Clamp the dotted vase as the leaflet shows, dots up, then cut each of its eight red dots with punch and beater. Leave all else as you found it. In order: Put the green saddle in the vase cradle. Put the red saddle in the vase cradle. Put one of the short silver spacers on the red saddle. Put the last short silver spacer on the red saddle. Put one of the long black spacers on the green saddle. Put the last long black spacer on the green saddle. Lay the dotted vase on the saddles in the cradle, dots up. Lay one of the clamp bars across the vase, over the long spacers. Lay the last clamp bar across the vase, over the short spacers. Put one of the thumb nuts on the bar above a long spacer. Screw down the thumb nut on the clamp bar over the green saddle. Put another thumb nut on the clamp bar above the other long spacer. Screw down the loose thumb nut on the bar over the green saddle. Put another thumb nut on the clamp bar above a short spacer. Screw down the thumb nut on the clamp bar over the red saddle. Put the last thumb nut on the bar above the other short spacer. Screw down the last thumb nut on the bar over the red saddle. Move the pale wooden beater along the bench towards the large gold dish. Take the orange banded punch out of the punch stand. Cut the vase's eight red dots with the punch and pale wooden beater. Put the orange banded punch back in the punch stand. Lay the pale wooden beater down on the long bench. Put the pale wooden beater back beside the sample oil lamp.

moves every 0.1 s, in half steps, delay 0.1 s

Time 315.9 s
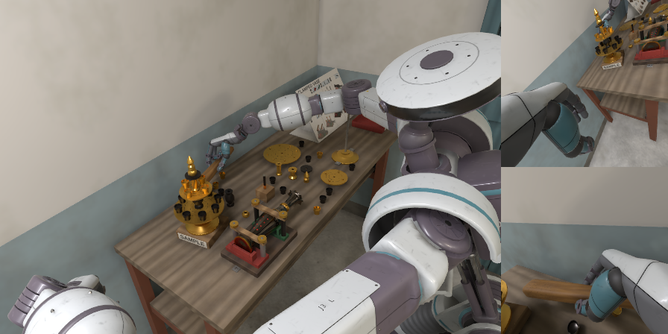C534 R445718573471581449414501551016t523533653i523583655m509556578e597649580 L390697383500600500523500403043t521474653i530411655m505410655e482618293

R574512578494484504500
R574516576494482504500
R576522570494480506500e524534497
R577532562494476508500t504524493i504474492e514534496
R573544544494472510500
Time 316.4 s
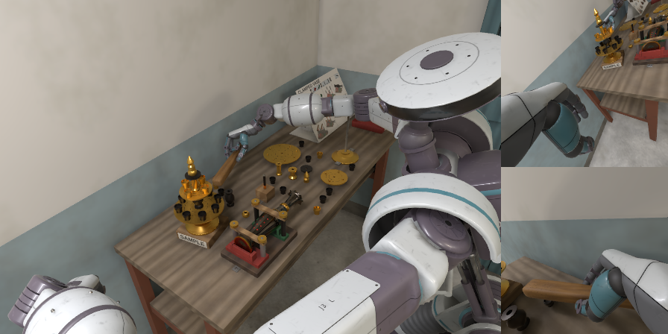C534 R467722595478577441407501536016t523534653i523583655m509556578e608658580 L390697383500600500523500403043t521474653i530411655m505410655e482618293

R563552525492470510500
R538558509494478508500
R514558500496488504500
R500550496
R498536496500498498500
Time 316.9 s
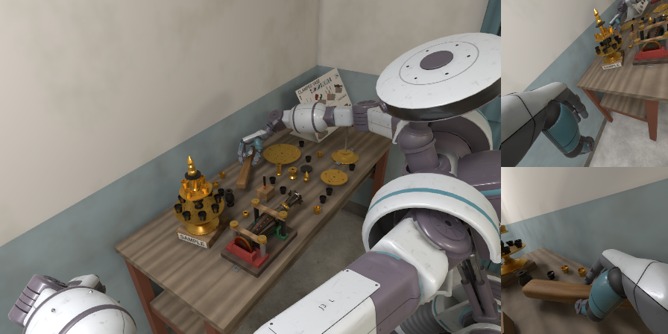C534 R481735602484573433402494517016t523533653i524583655m509556578e606669577 L390697383500600500523500403043t521474653i530411655m505410655e482618293

R500520498
hold
hold
hold
hold
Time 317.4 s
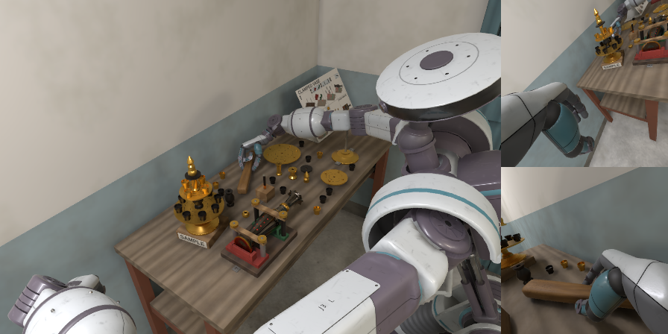C534 R480740602485573433401494516016t523533653i524583655m509556578e603672575 L390697383500600500523500403043t521474653i530411655m505410655e482618293

R500502500
R500506500
R500508500
R500508500
R500508502
R500510500e494498500
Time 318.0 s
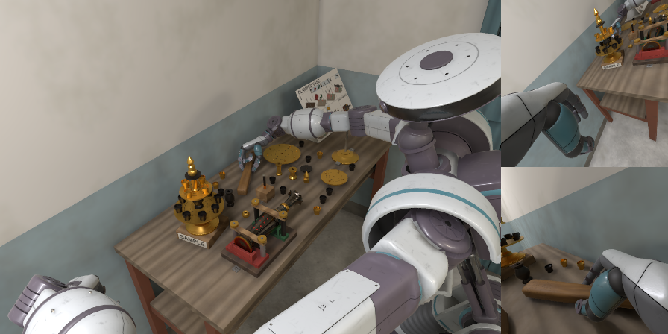C534 R480742601485573433401494516016t523533653i524583655m509556578e603673575 L390697383500600500523500403043t521474653i530411655m505410655e482618293

R500510500
R502508500
R502498500
hold
hold
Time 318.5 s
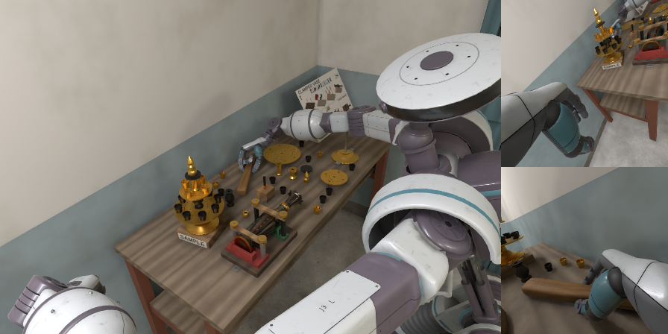C534 R480743602485573433401494516016t524533653i524583655m509556578e602673575 L391697383500600500523500403043t521474653i530411655m505410655e482619293

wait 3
Li499498500
Lt500507502i498490502m501509495
Lt500520502i496477502m501523478
Lt501530501i494467499m502533456
Lt501531498i494470496m502525447
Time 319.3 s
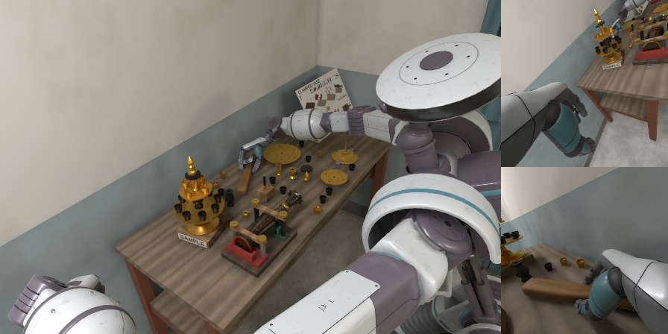C534 R480743602485573433401494516016t523533653i524583655m509556578e602673575 L390697383500600500523500403050t521481655i528400657m506421648e482619293

Lt500522496m502512462
Lm501503485
Li499498499m500500494
Lm500500497
R500500500t501514497i501484496
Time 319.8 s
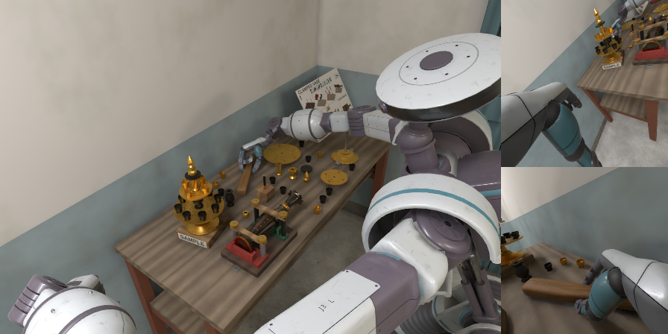C534 R480743602485573433401494516016t523533653i524583655m509556578e602673575 L390697383500600500523500403084t521513652i522372653m508446596e482619293

Rt500502500i500497500
Rt500499500i500501500
hold
Ri500501500
Rt500499500
Rt500496500i500504500
Rt499492500i499508499m500499506
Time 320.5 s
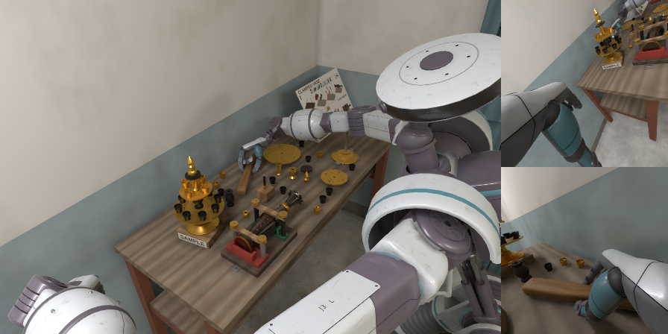C534 R480743602485573433401494516020t523531653i523586655m509556578e602673575 L390697383500600500523500403083t521513652i522374654m508446593e482619293

Rt499489500i498511499m500500507
Rt499492500i498508499m500500507
Rm500501505
Rm500500504
R500494498m499500505
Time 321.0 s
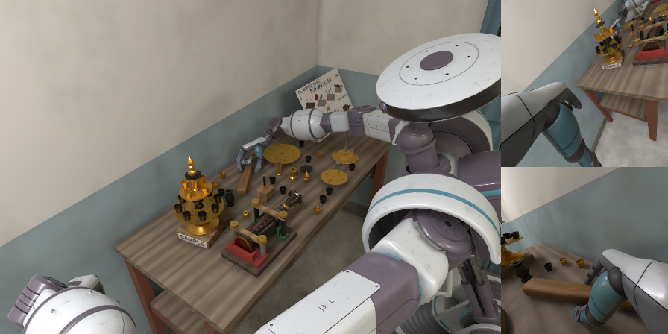C534 R480743602485573433401494516036t522520653i521597654m509556586e602673575 L391697383500600500523500403083t521513652i522374654m508446593e482619293

R500480498i500499500m499500506
R500460500m499499507
R500444502m500499502
R500442500
R500450500
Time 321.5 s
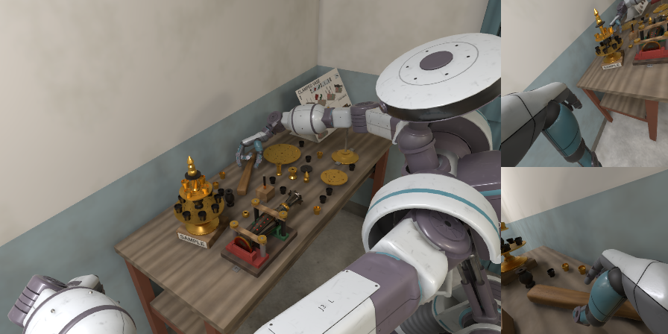C534 R480734601485573433401495516035t522520653i521596654m508555594e605670576 L390697383500600500523500403083t521513652i522374654m508446593e482619293

R500466500
R498484498
hold
R500500502
hold
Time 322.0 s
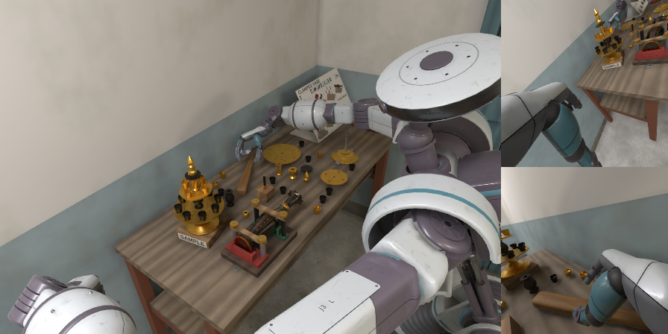C534 R480728601485573433401495516035t522520653i522596654m508555593e607666578 L390697383500600500523500403083t521513652i522374654m508446593e482619293

Ri500501500
Rt499495501i501507501m500501505
Rt499484502i503518502m499505529
Rt500474500i505524501m497542556
Rt500474498i506523499m497570554
Rt500481497i506513499m499568532
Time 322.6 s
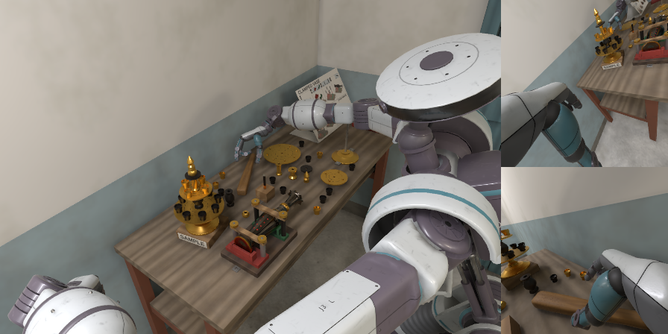C534 R480728602485573433401495516061t521505655i524613656m507560623e607666578 L390697383500600500523500403083t521513652i522374654m508446593e482619293

Rt500490498i504509498
Rm501515500
Rm500505499
Rt500501500i500499500m500500499 L502500500t500493502i499502501
R500496496508500498500t500504502i500494501m500495500 L520490498506500500500t500489502i499505501
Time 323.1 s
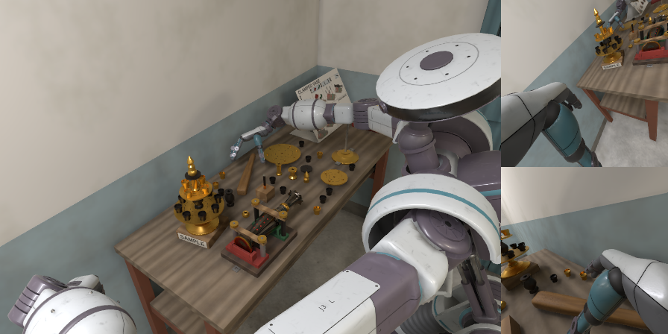C534 R480728602485573433401495516119t521486652i530629654m506629655e607666578 L390697383500600500523500403083t521513652i522374654m508446593e482619293

R498490492516500496500t500507501i500491501m500491500e520472510 L544478495514500502500t501486502i500508501
R498480484526502495500t500510501i500490500m500489500e528462515 L574476490524498503500t500487500i500510500
R497480476532502493500t500512501i500490500m500489500e534456513 L598484490532498505500t500490500i500510500
R497482472534502493500t500510500i500490499m500489500 L612494494536500509500t500491500i500510500
R495486472536502491500i500490500m500489500 L616500501536502511500t500492499i500510500
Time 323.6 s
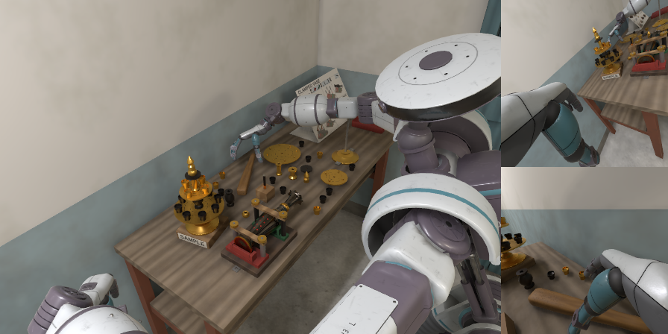C534 R480726599488584447401496516100t521496654i530616655m506618654e613659580 L404693382497599515523515404060t521496653i521386655m508446593e495624279

R495492474536502491500t500502498i500489500m500489500 L614504511536502513500t500490494i500511494
R496492478536500491500t500505499i500489500m500489500 L612506520536504515500t501490488i501510490
R498496478536500491500t500508500i500495500m500490500 L613510528534506519500t502490483i502509485
R496496480536500491500t500510500i500495500m500495500 L611510536530506521500t502493486i503508485
R496502482534500491500t500511500i500497500m500496500e492470504 L605512546529506525500t501493491i502509490
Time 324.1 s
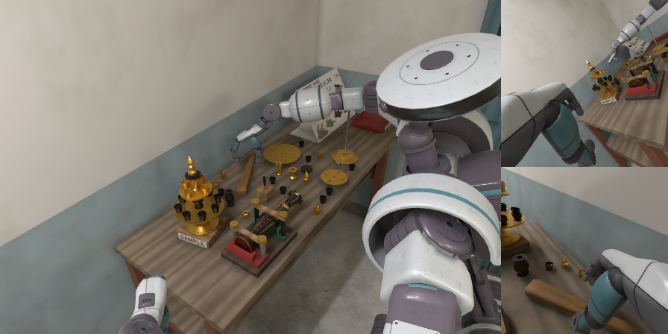C534 R479725594494597477401498517074t522507653i530601654m506601655e617649582 L434693387485588545516547413036t523481643i522403645m508446593e522640261

R494506486530500491500t500502500m500499500 L599512556527508527500t501492496i502509496e556552485
R494514492520500496500t500509500i500492500m500495500 L591512566521510528500t500496498i500503499
R496518496512500498500t500501500i500499500m500499500 L584510572517512528500t500499499i500504500
R500518500t500504500 L572510574513514528500i500502500e504562510
L560506573511514526500t500498500e486546514
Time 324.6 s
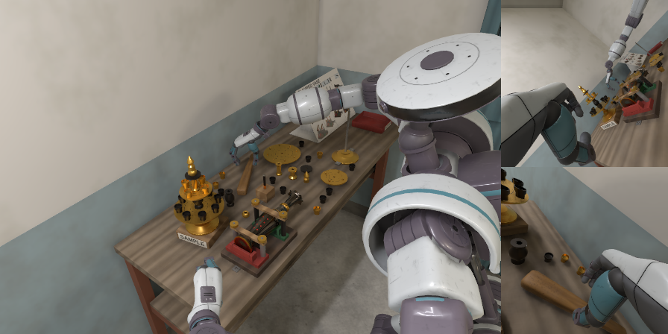C534 R478727592499600498401500517059t521516653i530595655m506596654e616645583 L457695400470573562499564423022t524472633i525413635m508446593e536654258

L552506569506512522500t500499500
L543504561504512520500t500497500i500503499m500500499
L535504557502512518500t500499500i500501500m500499500
L531504555500510516500m500499500
L527502555500510514500t500499500i500498500m500500501
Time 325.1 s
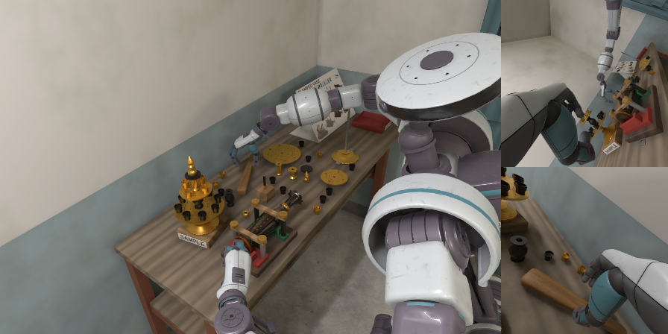C534 R478728592500600500401500517058t522518653i530597655m506597655e615646583 L472696420462560570475566430019t524470633i526417635m508446593e530665262

L525502553500510514500t500498500i500499500
L521502552498512514500e459524529
L521502550498512512500m500500499e459524529
L519502550498510512500e457518531
L519502550496510512500e453512531
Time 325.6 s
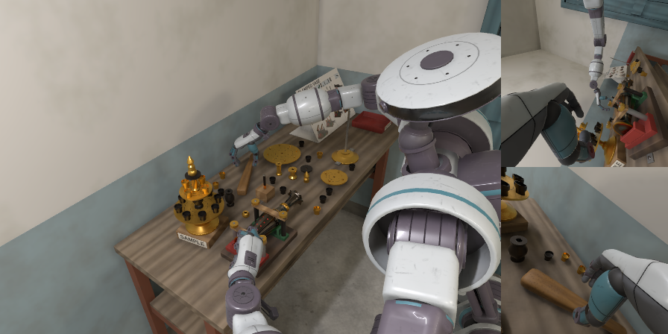C534 R478728592500600500401500517058t522518653i530597655m506597655e615646583 L478696434461556573460562432018t524469633i525415635m508446593e520671269

L517498548496510512500e453508533
L517500548496510510500e453510535
L517498550498510510500e451508537
L515500550496512510500e449506541
L515500552496512510500e449508545
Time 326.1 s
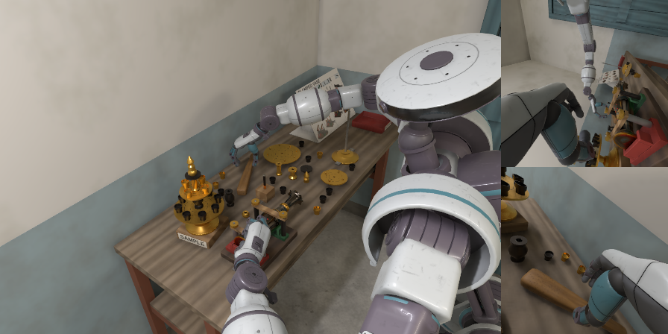C534 R478728592500600500401500517058t522518653i530597655m506597655e615646583 L483696447461553575448555435018t524469633i525415635m508445593e507674279

L515500554496512510500e453516547
L517502560494512512500e453528557
L522498580492518516500e444542581
L524498599490522518500e434554607
L524500609490524518500e435554623
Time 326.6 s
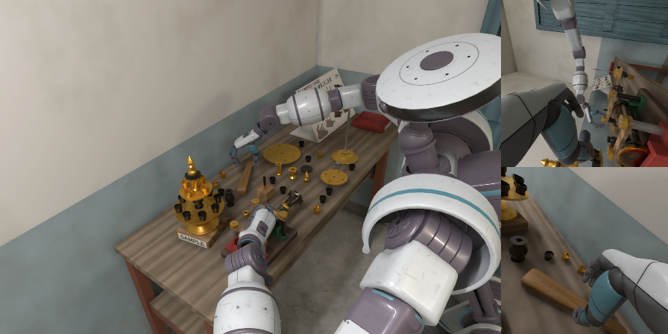C534 R478728592500600500401500517058t522518653i530597655m506597655e615646583 L488696463464552578434545440018t524469633i525415635m508445593e493680294

L524502611488524518500e437546629
L524500609488524518500e441532635
L522502610488524518500e445522637
L520504610488526516500e451512639
L520508610488526514500e457504639
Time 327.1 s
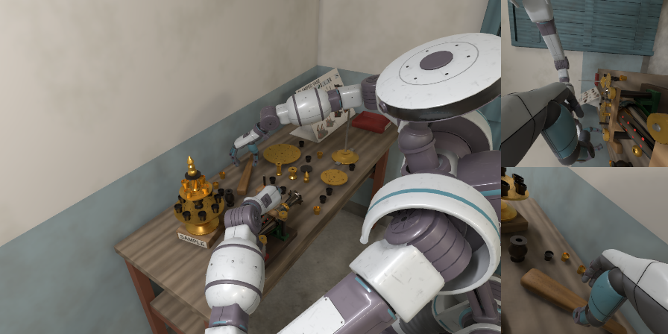C534 R478728592500600500401500517058t522518653i530597655m506597655e615646583 L494697493473554580416527453018t524469633i525415635m508445593e477691329

L518512610488524514500e465496639
L516516608488524514500e473492637
L514520608488524514500e481492634
L514528606490524512500e491494632
L512538604492522512500e503496624
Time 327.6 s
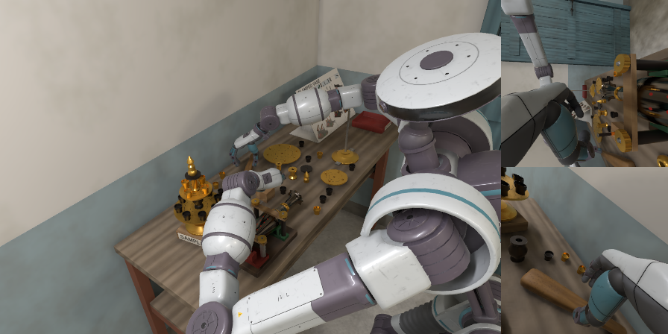C534 R478728592500600500401500517058t522518653i530597655m506597655e615646583 L499701522483559579405511472018t524468633i525415635m508445593e469690366

L508546596494520510500e513500614
L506556582496518508500
L501560566498514508500
L499548544500508506500
L499534524
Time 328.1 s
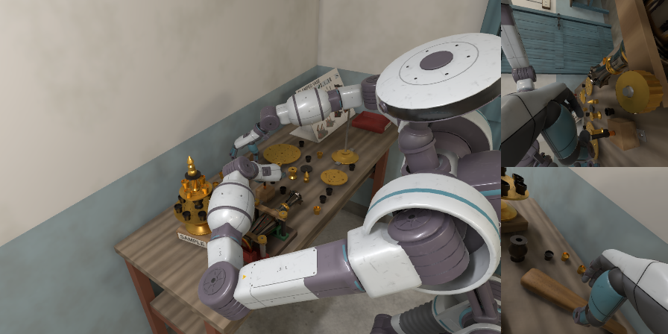C534 R478728592500600500401500517058t522518653i530597655m506597655e615646583 L502714546493562578401501490018t524468633i525415635m508445593e473692394

L498518508
L500504502
hold
hold
hold
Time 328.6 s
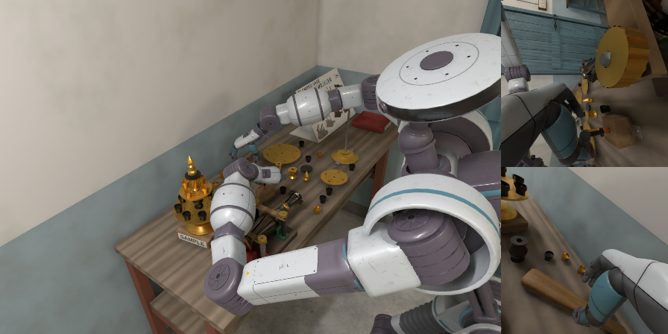C534 R478728592500600500401500517058t522518653i530597655m506597655e615646583 L501719549493562578400500491018t524468633i525415635m508445593e475694397

hold
hold
R500502500
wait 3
L494520506500502500500
L490540516
